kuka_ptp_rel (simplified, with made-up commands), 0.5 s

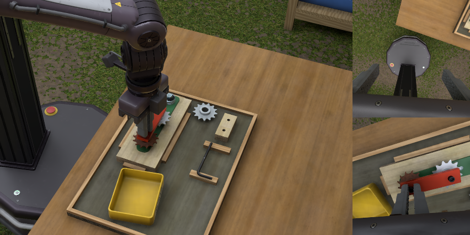R joints 77 75 -102 101 -67 -8 139, 399 -397 80, 0 0 -100, 41 91 0, 8. L joints 149 6 -120 127 -37 36 -148, 308 -8 314, 0 0 -100, 0 -100 0, 110. Torso joints 804. Camera 566 -1182 956, -9 68 -72, 99 14 1

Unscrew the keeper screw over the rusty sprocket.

R: PTP_REL {A1 3.62, A2 -0.38, A3 -4.42, A4 -0.02, A5 0.94, A6 0.66, A7 -61.42}
R: GRIP(0.4)
L: PTP_REL {A1 -0.10, A2 -0.09, A3 -0.07, A4 -0.03, A5 0.03, A6 -0.11, A7 -0.01}
